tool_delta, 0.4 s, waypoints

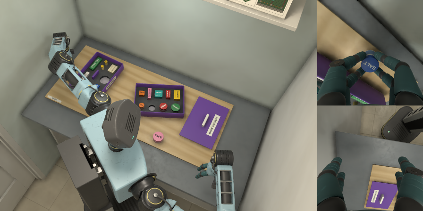R 287 1356 445, 0 100 0, -96 0 27, 112, tips 19 -66 131, 19 66 131, -19 66 131, -19 -66 131. L -482 1495 1167, 0 100 0, -24 0 97, 14, tips 19 15 130, 19 -15 130, -19 -16 130, -19 15 130. Base. Camera 1555, 3 86 51, 100 -3 0

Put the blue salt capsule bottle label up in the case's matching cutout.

R501500500500500500500 L448452428500500504486t500496498i500510497m500510496r500490496 B500500500
